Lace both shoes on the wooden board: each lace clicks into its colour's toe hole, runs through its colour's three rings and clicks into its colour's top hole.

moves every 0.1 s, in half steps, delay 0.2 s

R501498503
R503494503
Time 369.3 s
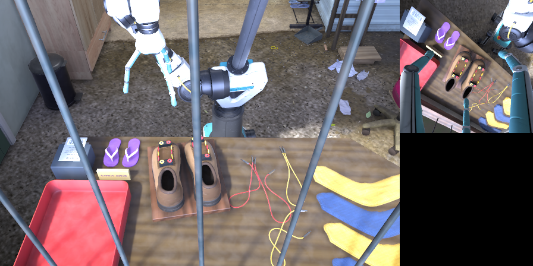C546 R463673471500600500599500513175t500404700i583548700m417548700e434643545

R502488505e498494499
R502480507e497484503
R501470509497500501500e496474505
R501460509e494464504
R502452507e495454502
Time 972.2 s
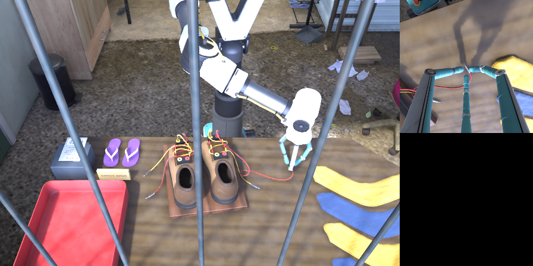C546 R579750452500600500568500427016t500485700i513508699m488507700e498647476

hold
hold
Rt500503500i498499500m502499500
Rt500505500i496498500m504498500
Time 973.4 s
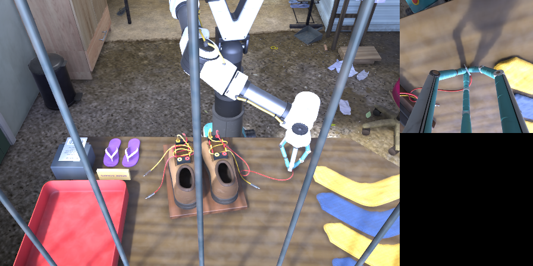C546 R579752453500600500568500427004t500494700i511506700m494503700e499648476

hold
Rt500507498i490495497
Rt500507498
Ri491495497
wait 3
R501492503
R503484503
R503472503
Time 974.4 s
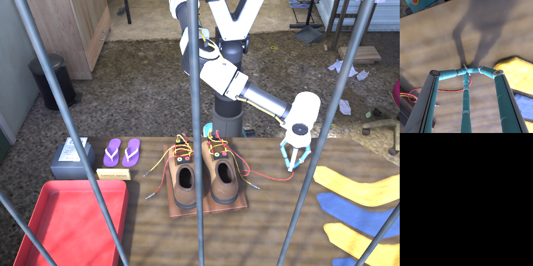C546 R579753452500600500568500427001t500495699i509505699m495502699e499648476

R504466506500504500500
R503472508500526500500
R505484510500552500500
R505494510500574500500e504490500
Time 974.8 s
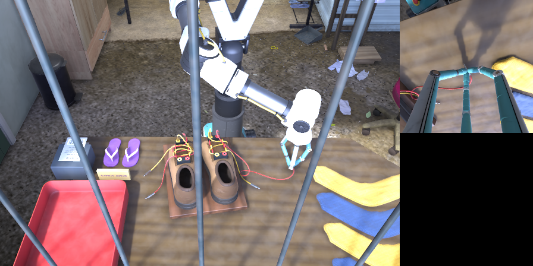C546 R579749453500600500567500426001t500495699i508505699m495503699e498645475

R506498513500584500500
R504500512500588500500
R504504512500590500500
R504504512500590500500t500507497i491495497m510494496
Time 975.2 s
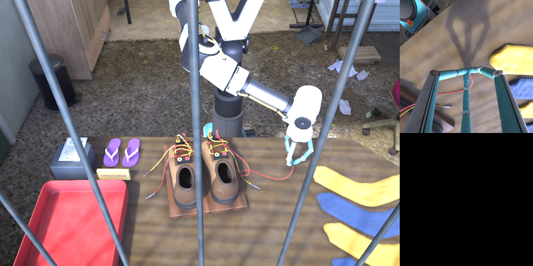C546 R580748454500600500532500405000t500496699i508504699m495503699e499644475

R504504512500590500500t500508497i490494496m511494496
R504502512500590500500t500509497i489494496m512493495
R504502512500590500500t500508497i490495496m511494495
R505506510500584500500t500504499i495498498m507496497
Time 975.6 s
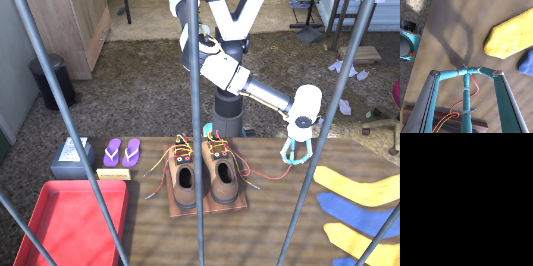C546 R580749456500600500480500402000t500496699i507504699m495503699e499644475

R505510510500574500500
R503516508500550500500
R502518505
R501516503t500505498i493496498m508494497
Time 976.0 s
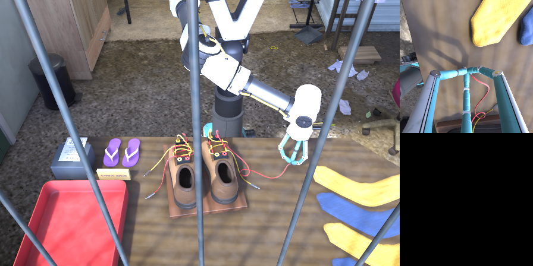C546 R581750457500600500438500421000t500496699i507504699m495504699e499644476

R501510503499502502500t500506498i492495497m509493496
Ri493496498m508493497
hold
hold
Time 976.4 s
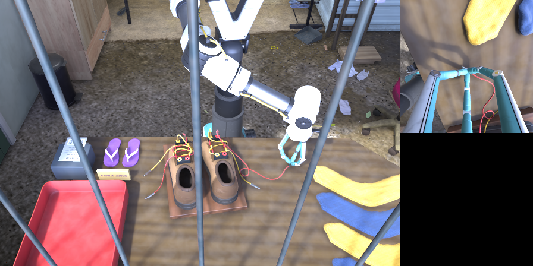C546 R581751458500600500432500426000t500497698i507504699m496505699e500645476

Rt500503499i494496498m506494497
Rt500497500i499499499m501497498
Rt500491501i504502500m494501500
Rt500489502i505503501m492503500
Rt500487503i505503501
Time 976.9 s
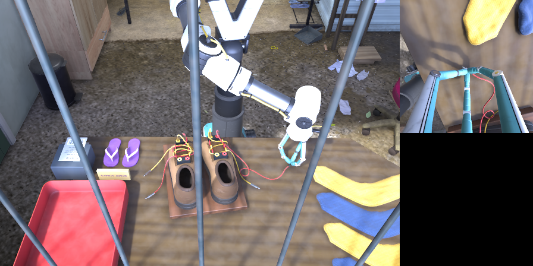C546 R581751458500600500432500426000t500496697i507504699m495505699e500645476

Rt500486504
Rt500486504
Rt500497501
Rt500501500
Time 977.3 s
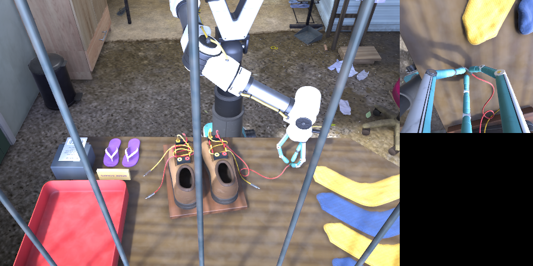C546 R580752458500600500432500426018t500483700i513507700m488508699e500646476

hold
hold
Rt500502500
R502492501
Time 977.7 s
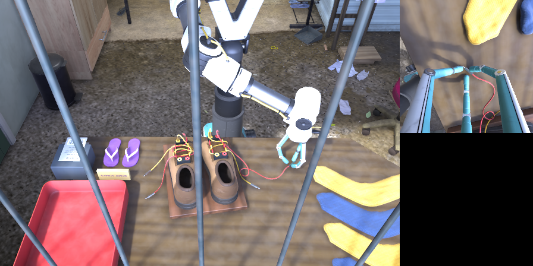C546 R581752458500600500433500426018t500484700i513507700m487508699e500646476

R502480501
R502472501500488500500
R500472500500464500500
R498480499500440500500
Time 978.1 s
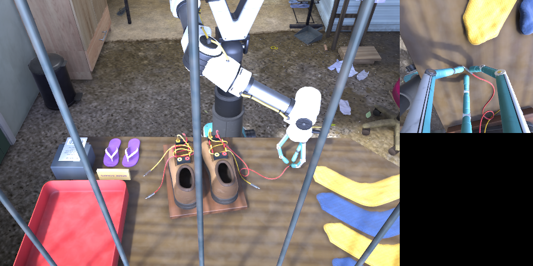C546 R581751458500600500433500426016t500485700i513507700m487508699e500644476

R499490497500420500500
R499496497500408500500
R499498497500402500500
R499498497500402500500
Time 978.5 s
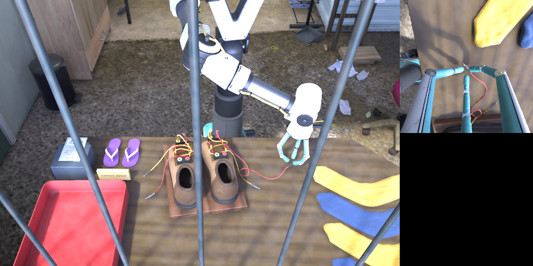C546 R580748457500600500462500407016t500485700i513507700m487508699e499644475

R499498497500406500500
R499498497500424500500
R501498498500454500500
hold
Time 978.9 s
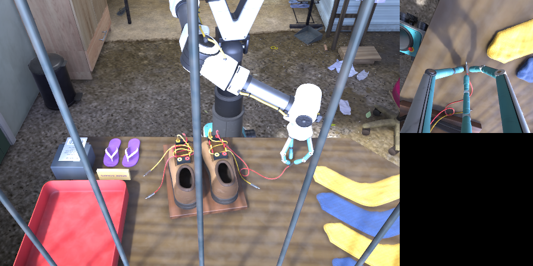C546 R580748456500600500516500401016t500485700i513507700m487508699e498645475

hold
R501498503
hold
R501500503499496502500e506496500
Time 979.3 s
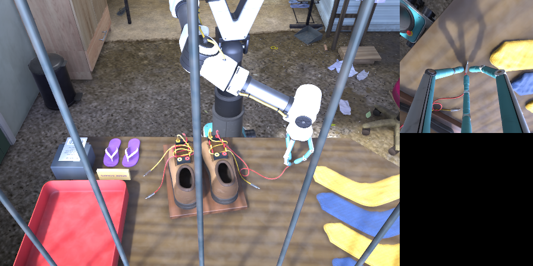C546 R580748456500600500530500405016t500485700i513507700m487508699e498645475

R500504500499478502500
R501508498500456500500
R501514496500444500500
R501518496500446500500
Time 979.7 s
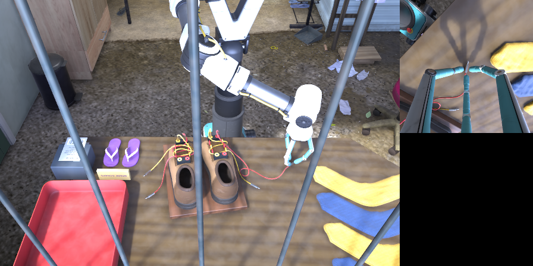C546 R580749456500600500540500408016t500485700i513507700m487508699e499644476

R501520496500462500500
R502518501
R501512503
R501506503
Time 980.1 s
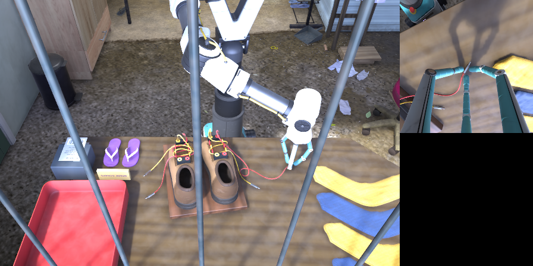C546 R580752455500600500561500421016t500485700i513507700m487508699e499647476

hold
hold
Rt500503500i498499500m502499500
Rt500506500i496498500m504498500
hold
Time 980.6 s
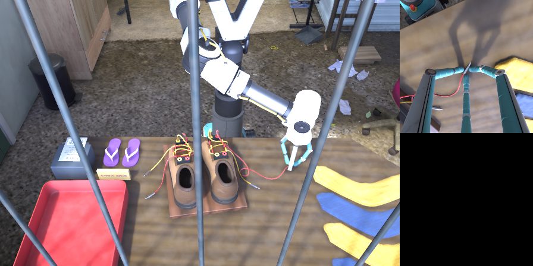C546 R580752455500600500562500422016t500486700i512507699m488507699e500647476

Rt500506500i496497500m504498500
Rt500501500i496497500m504497500
Ri495497500m499500500
Ri495497500
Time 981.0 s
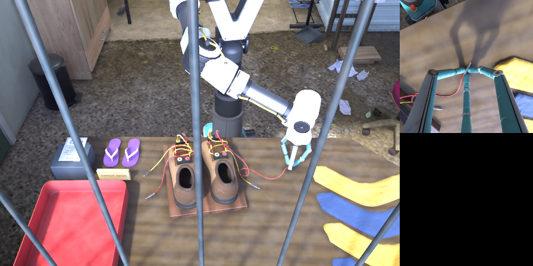C546 R580752455500600500562500421007t500489700i508505700m492505700e500647476

Ri495496500
Rt500507498i494496497m507495498
Rt500509496i491494495m511493496
Rt500509497
hold
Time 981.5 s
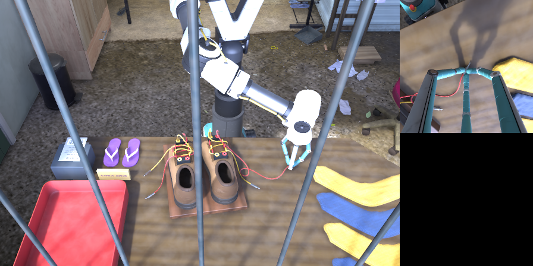C546 R580752455500600500562500422002t500490700i504504699m494504699e500647476

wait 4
R499500502
R499490502
R501476503
R501462503
R501454503
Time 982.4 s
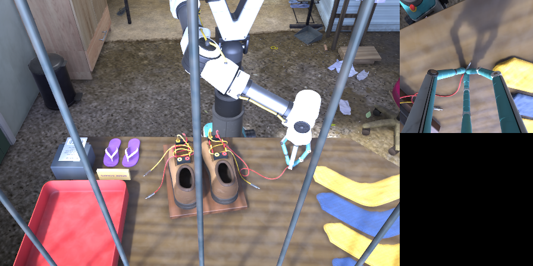C546 R580752455500600500562500422001t500491699i504504699m494504698e499647476

R501464503
hold
hold
hold
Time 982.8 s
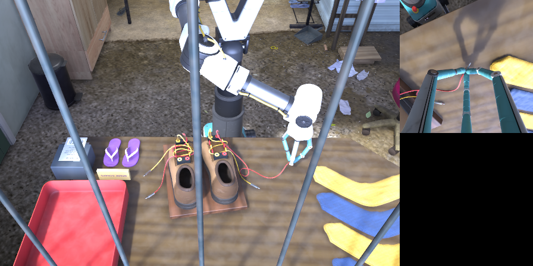C546 R580746455500600500562500421001t500491699i504504699m494504698e498643475

hold
R501478503500502500500
R501452503500508500500
R499416504498528499500
R496388505499550502500
